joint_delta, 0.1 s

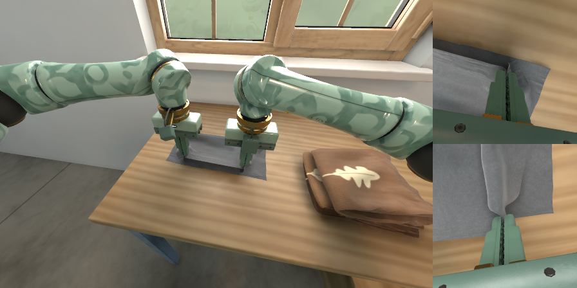R joints 114 13 -81 95 135 -124 -57, 536 -8 827, 0 -1 -100, 3 -100 1, 2. L joints 125 41 -95 109 -115 110 -148, 542 169 827, 0 -1 -100, 0 100 -1, 2. Torso joints 102. Base. Head 12 43. Camera 269 17 1133, 72 15 -68, 20 -98 0

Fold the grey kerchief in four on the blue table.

R503501499501504498501498 L501500499500500501499498 B500500500
